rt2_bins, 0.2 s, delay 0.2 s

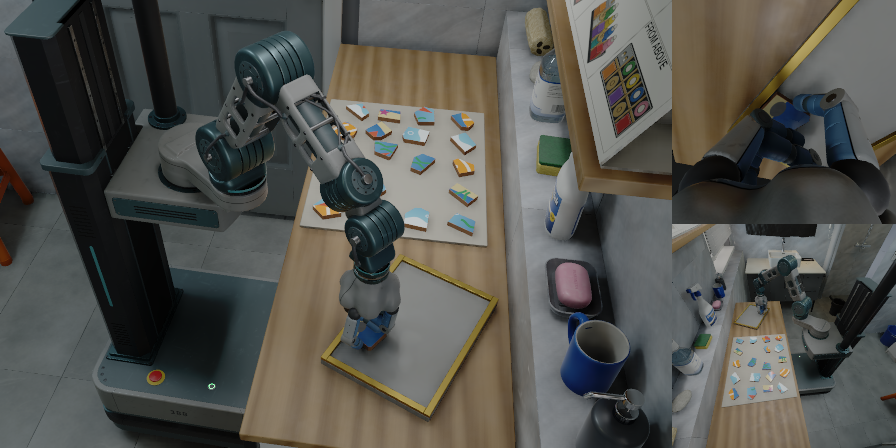R 483 -328 39, 0 1 -100, 91 -42 0, 0, tips 0 22 127, 30 0 158, 0 -18 95, -31 0 158. Base. Camera 537 -1071 1047, -11 70 -71, 99 17 2

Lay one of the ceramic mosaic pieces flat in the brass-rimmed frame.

0 128 128 128 128 128 128 255 128 128 128 143 128 131 128 128 128 113 128 131 128 128 128
